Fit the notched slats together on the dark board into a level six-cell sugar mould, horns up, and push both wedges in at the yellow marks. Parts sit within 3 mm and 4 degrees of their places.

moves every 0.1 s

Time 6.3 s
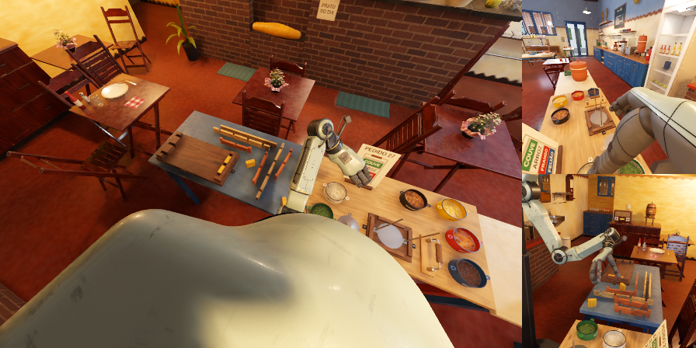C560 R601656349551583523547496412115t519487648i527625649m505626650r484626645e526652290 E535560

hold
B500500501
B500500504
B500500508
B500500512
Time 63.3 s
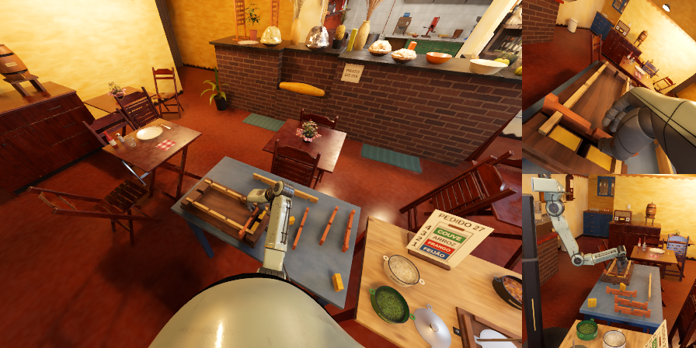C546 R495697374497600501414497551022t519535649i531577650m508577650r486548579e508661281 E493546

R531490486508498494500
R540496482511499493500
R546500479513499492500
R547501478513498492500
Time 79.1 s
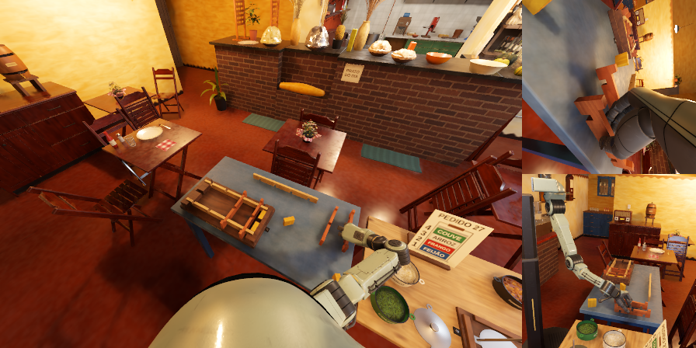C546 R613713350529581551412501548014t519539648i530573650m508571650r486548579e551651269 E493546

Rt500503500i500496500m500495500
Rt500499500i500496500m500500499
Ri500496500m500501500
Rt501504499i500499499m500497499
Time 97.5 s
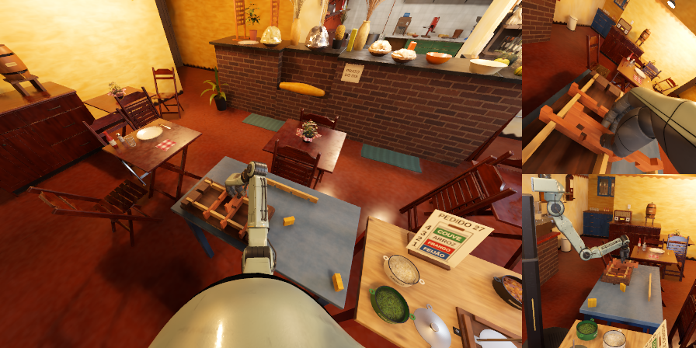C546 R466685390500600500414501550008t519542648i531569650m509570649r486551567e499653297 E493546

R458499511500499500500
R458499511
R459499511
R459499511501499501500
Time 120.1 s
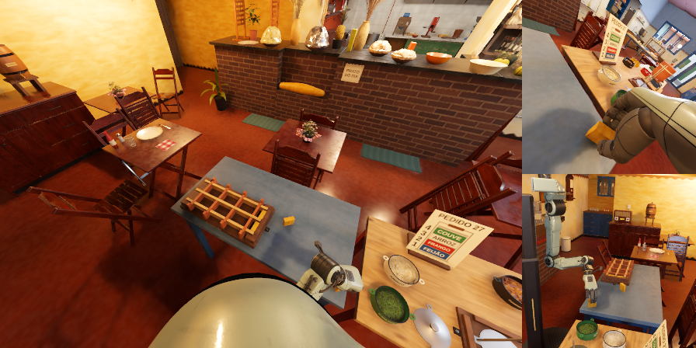C546 R583707296500600500600500498032t519531648i530582650m508582650r486548580e491668234 E493546

R500500500
hold
Rt500502500i500498500m500498500
Rt500505500i500494500m500495500
Rm500495500
Rt500504500i500494500m500494500
Rt500503500i500494500m500494500
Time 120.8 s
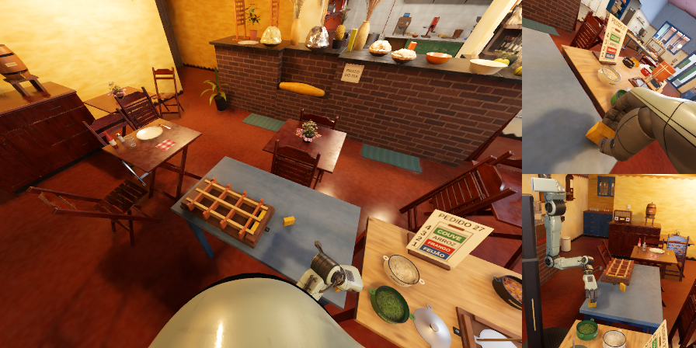C546 R583707296500600500600500498023t519535648i530577650m508577650r486548580e491668234 E493546

Rt500503500i500494500m500494500
Rt500499500i500496500m500497500
Rt501508498i500496498m500497498r500500499
Rt502518495i499493497m500493496r500500496
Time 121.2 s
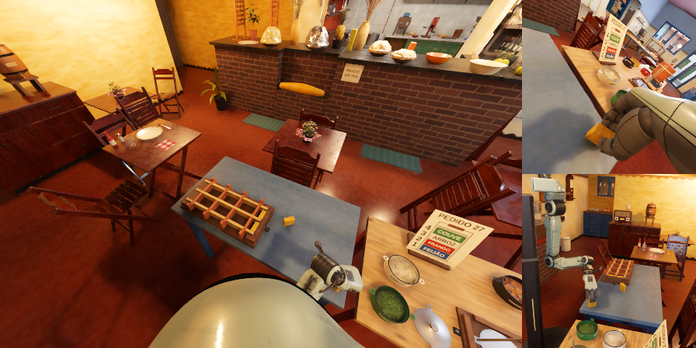C546 R583707296500600500600500498018t519535649i531572650m508573650r486548580e491668234 E493546

Rt503526492i498490496m499490495
R500499500t502524492r500500496
R500496500t502524492i498488496m499489495r500500497
R499490501r500500497
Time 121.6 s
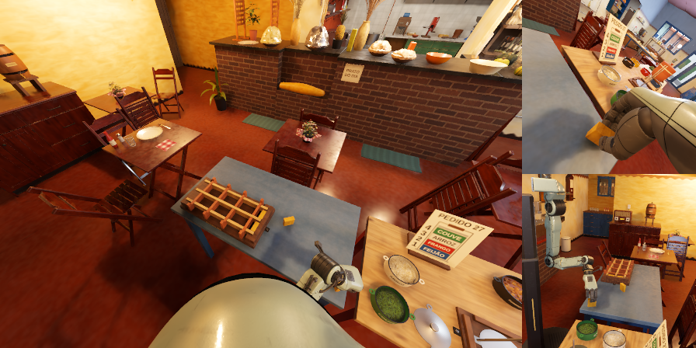C546 R583706296500600500600500498015t520538648i530572650m508573650r486549575e492668234 E493546

R497479503500497500500r500501497
R494467507500494500500
R488462512500489500500r500501497
R484462517500485500500
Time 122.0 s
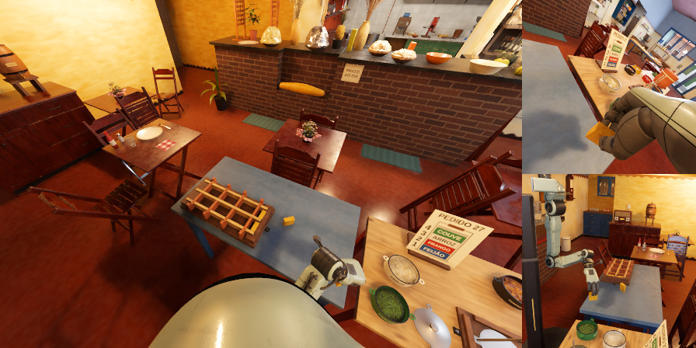C546 R579693299501600500600499508015t520538648i530572650m508572650r486550571e493668235 E493546

R481469519500483500500r500501497
R480479519500482500500
R480489519500481500500
R479496520501481500500r500501499
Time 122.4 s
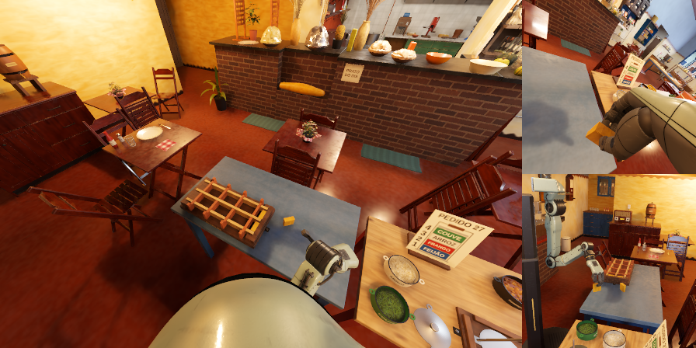C546 R571683307501600500594499535015t520538648i530572650m508572650r486551568e495668236 E493546

R479500519501481500500
R479501518500482500500
R479500518501482500500
R479500518501481501500
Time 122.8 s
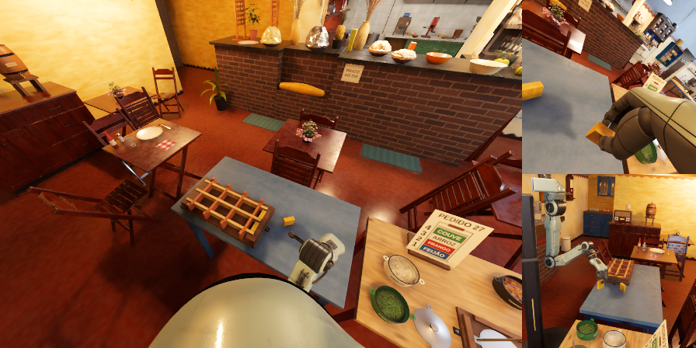C546 R561683316502600501580498560015t520538648i530572650m508572650r486551568e494668234 E493546

R479500517501481501500
R479500517501482500500
R479500516501482500500
R478500516501482500500
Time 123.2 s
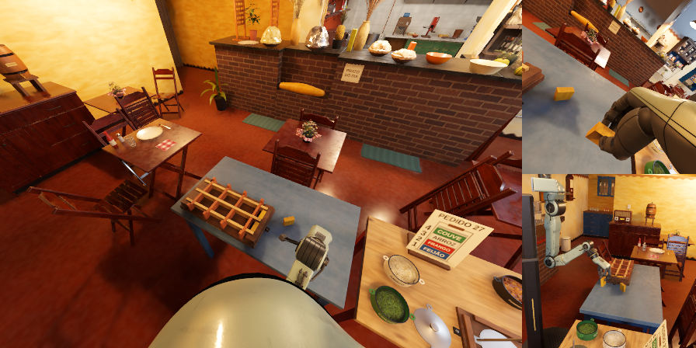C546 R552683323502600502560497580015t520538648i530572650m508572650r486551568e494668234 E493546

R478500516501482500500
R479500516501482501500
R479500516500481501500
R478500515500481500500
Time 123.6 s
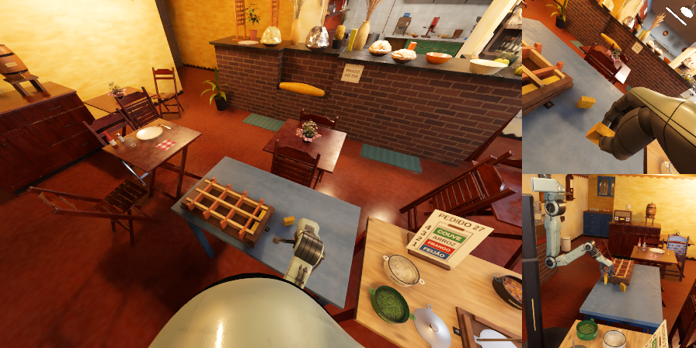C546 R542683331501600503535497594015t520538648i530572650m508572650r486551568e496669236 E493546

R478500515501482500500
R478500514501482501500
R478500514501482501500
R478500514501482501500
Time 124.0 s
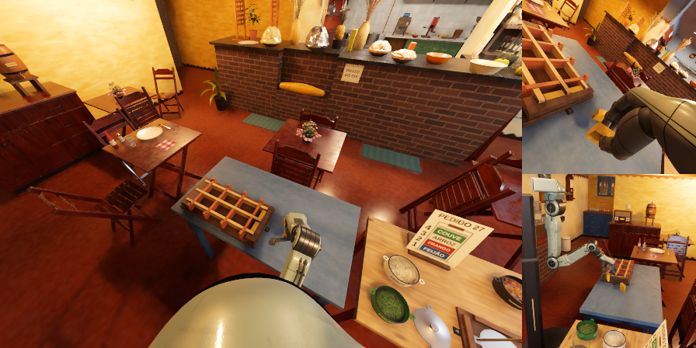C546 R533683336501600503510496599015t520538648i530572650m508572650r486551568e498669239 E493546

R478500514501482501500
R478500513500482501500
R478499513500481500500
R478500513501481501500
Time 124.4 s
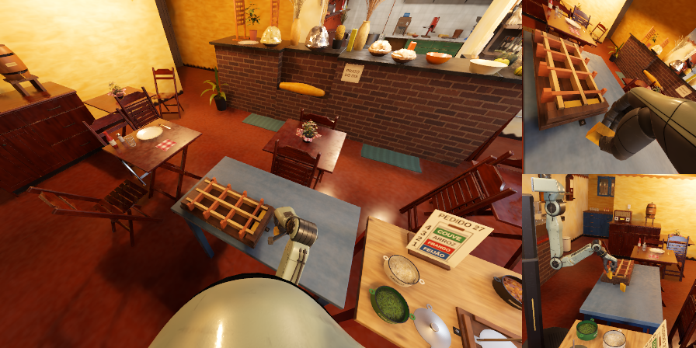C546 R522683343500600504478496597015t520538648i530572650m508572650r486551568e501669245 E493546

R477500513501482501500
R477500512500482501500
R477500512500482501500
R478500512501482501500
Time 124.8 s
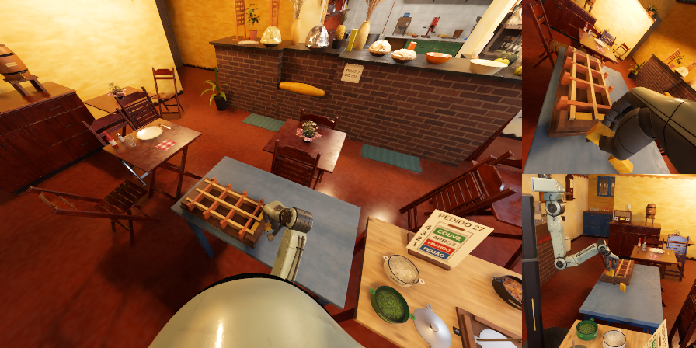C546 R511683349498600504452495587015t520538648i530572650m508572650r486551568e504668252 E493546

R477500511501482501500
R477499511500482501500
R476499511500482501500
R477500511501482501500
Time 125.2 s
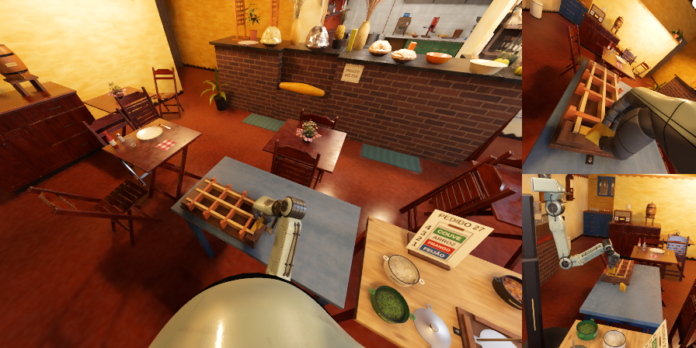C546 R501683354496600504429494570015t520538648i530572650m508572650r486551568e506667261 E493546

R478503510501482501500
R479505509500484501500
R483507507500488501500
R489509504500492500500
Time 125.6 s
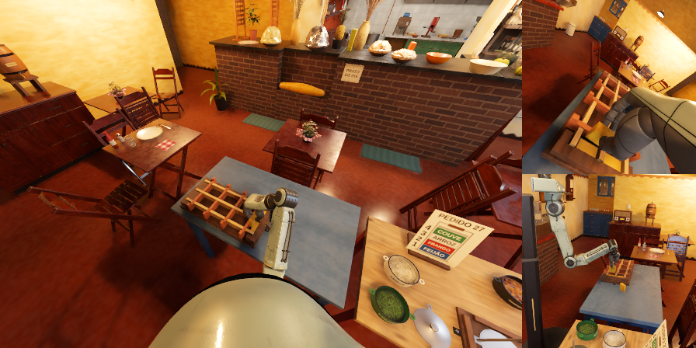C546 R492686358494600503414494551015t520538648i530572650m508572650r486551568e506665269 E493546

R495507502500496500500
R498504501
R500501500501500501500
hold
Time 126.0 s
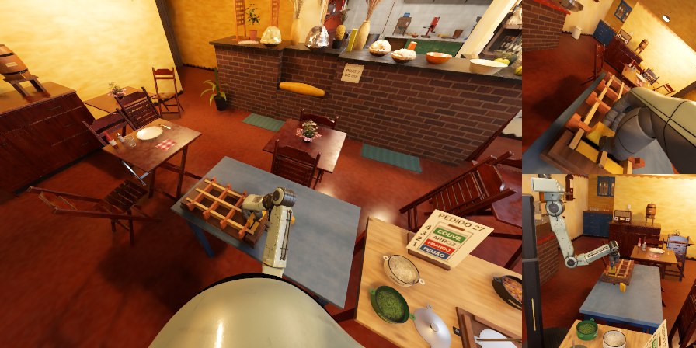C546 R490688359494600503412493548015t520538648i530572650m508572650r486551568e506665269 E493546

R500500500500500500500
R500500500
R500500500t502522492m499490496
R499503500t502521493i499489496
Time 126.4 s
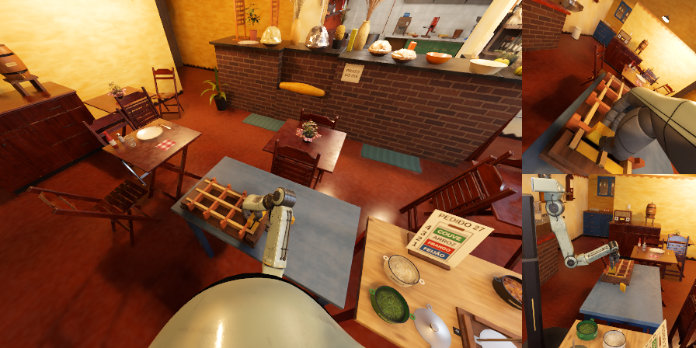C546 R490688359494600503412493548015t520538648i530572650m508573650r486551568e506665269 E493546

R498506499499500500500t502520494m500491497
R498509500
R499512501t502519494i498490497
R499514500
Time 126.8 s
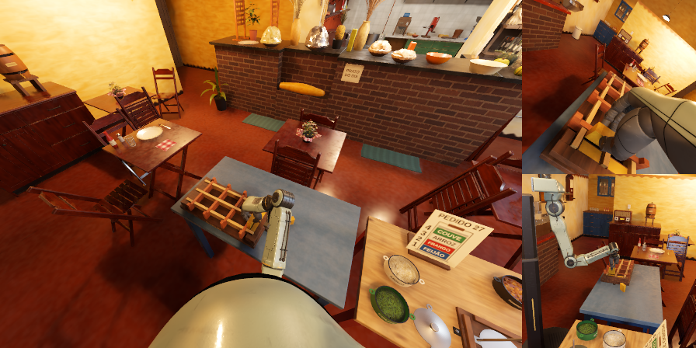C546 R490692359494600502412494548016t519537648i531572650m509573650r486551568e506665268 E493546

R499513500t501518494i498491497m499492496
R499511500t501517495m499492497
R499508500t501516495i499491497
R500504500
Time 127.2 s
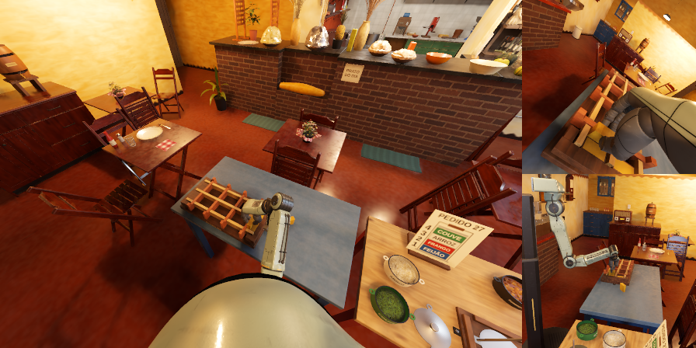C546 R489697359494600502412494548016t519537648i531572650m508573650r486551568e505666267 E493546

Rt502516495
hold
hold
R499503500501501499500
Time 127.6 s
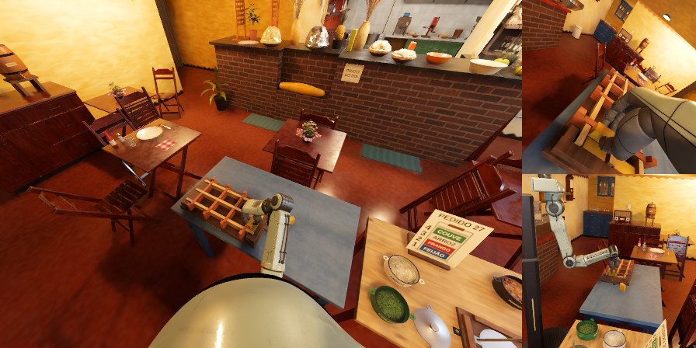C546 R489697359494600502412493548016t519537648i531572650m508573650r486551568e505666267 E493546

R499506500501502498500
R499506500501502499500
R500504501
R500503500
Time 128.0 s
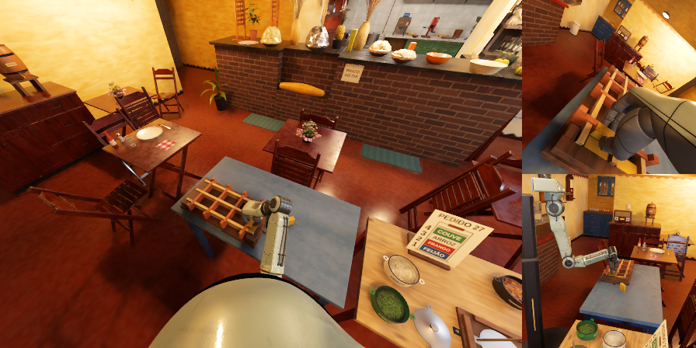C546 R489700359495600504413494550016t520537648i531572650m508573650r486551568e505666265 E493546

hold
R500501500
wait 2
Rt501509498i499496499m500496498
Rt500500501i500499500m500499500
Rt500499500i500501500m500501500
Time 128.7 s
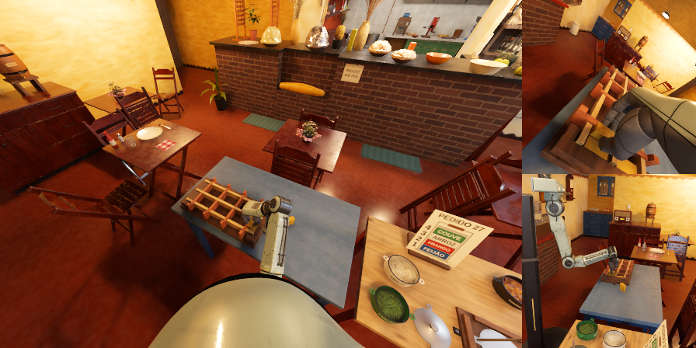C546 R489700359495600504413494550017t519536649i531573650m509573650r486551568e505666265 E493546

hold
Rt500500499i500501500m500501500
Rt500499500i500501500m500501500
Rt500495500i500506500m500506500r500500501
